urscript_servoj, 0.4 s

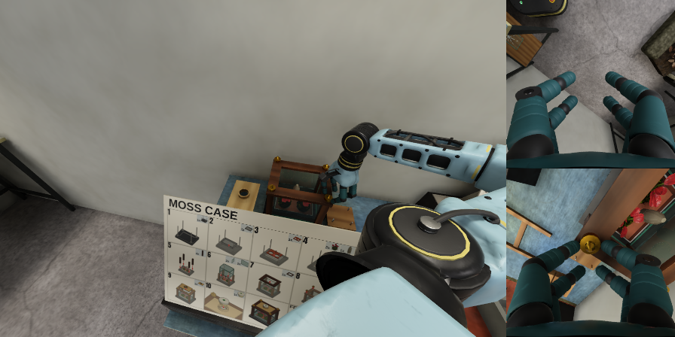R joints 79 121 -94 123 87 -75 17, 251 -503 206, 0 0 -100, 97 -26 0, 25, tips 19 -20 130, 19 21 131, -19 15 128, -19 -15 128. L joints 124 76 -123 103 -82 88 109, 444 393 297, 1 0 -100, 10 100 0, 36, tips 19 26 131, 19 -26 131, -19 -26 131, -19 26 131. Torso joints 794. Base. Head -39 44. Camera 116 -52 698, 56 -45 -70, -62 -78 0
servoj([1.3745, 2.1144, -1.6374, 2.1503, 1.5270, -1.3174, 0.3028]) # right
rq_move(198) # right
set_thumb([0.019, -0.020, 0.130]) # right
set_index([0.019, 0.021, 0.131]) # right
set_middle([-0.019, 0.015, 0.128]) # right
set_ring([-0.019, -0.015, 0.128]) # right
servoj([2.1679, 1.3217, -2.1443, 1.7992, -1.4351, 1.5421, 1.9081]) # left
rq_move(174) # left
set_thumb([0.019, 0.026, 0.131]) # left
set_index([0.019, -0.026, 0.131]) # left
set_middle([-0.019, -0.026, 0.131]) # left
set_ring([-0.019, 0.026, 0.131]) # left
set_torso([0.794])
set_base([0.000, 0.000, 0.0000])
set_head([-0.6746, 0.7691])

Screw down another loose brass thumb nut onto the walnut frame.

servoj([1.3633, 2.0447, -1.6045, 2.1283, 1.5289, -1.3360, -0.7856]) # right
rq_move(199) # right
set_thumb([0.018, -0.021, 0.130]) # right
set_middle([-0.019, 0.016, 0.128]) # right
set_ring([-0.019, -0.016, 0.128]) # right
servoj([2.1698, 1.3215, -2.1431, 1.7986, -1.4338, 1.5448, 1.9079]) # left
set_ring([-0.019, 0.025, 0.131]) # left
set_base([0.000, 0.000, 0.0002])
